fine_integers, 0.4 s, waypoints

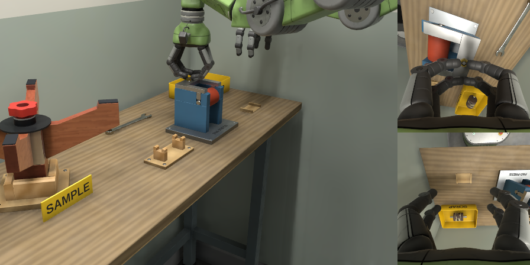R 441 -232 186, 0 0 -100, 1 100 0, 99, tips 19 -58 146, 18 58 147, -18 57 147, -18 -57 147. L 528 -30 127, 0 0 -100, 97 24 0, 8, tips 17 12 130, 18 -12 130, -18 -4 129, -18 6 129. Base. Camera -32 922 447, 45 -80 -39, -87 -50 3
44067,-23247,18630,-212,-31384,-2,9911,1882,-5751,14619,1842,5760,14685,-1842,5746,14669,-1842,-5736,14666,52849,-2967,12713,-19375,-24674,-20,764,1685,1161,12995,1842,-1203,13044,-1842,-450,12913,-1842,563,12883,0,0,0

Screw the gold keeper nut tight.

44063,-23257,18630,-212,-31388,19,9883,1880,-5810,14624,1842,5734,14687,-1842,5735,14667,-1842,-5725,14665,51280,-2623,12645,-28531,-13190,-18,0,1884,-840,11496,1742,1800,10446,-1842,2222,10516,-1842,-2087,10588,2,-7,-3
